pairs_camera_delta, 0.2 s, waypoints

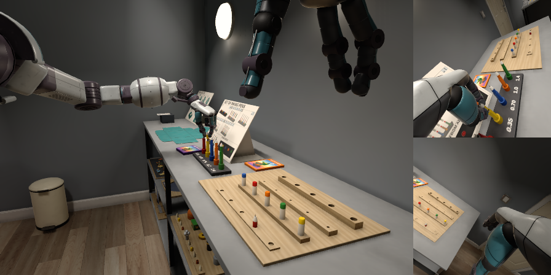R 115 -66 307, 2 97 23, 93 -10 35, 119, tips 21 -14 152, 30 130 154, 6 130 155. L 5 -18 1277, 11 97 22, -89 -1 46, 0, tips 22 -43 152, 24 -70 154, 9 -55 79. Base. Camera 415, -2 -97 -23

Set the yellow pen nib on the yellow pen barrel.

R: position x=+1 y=+0 z=-1 rotation rx=-0.1 ry=-0.1 rz=+0.1 | L: position x=+0 y=+8 z=+2 rotation rx=+0.0 ry=-0.1 rz=+0.2 thumb thumb_x=+1 thumb_y=-8 thumb_z=-2 index index_x=+1 index_y=+8 index_z=-3 middle middle_x=+0 middle_y=+0 middle_z=+0 | base forward=+0 left=+0 turn_left=+0.0
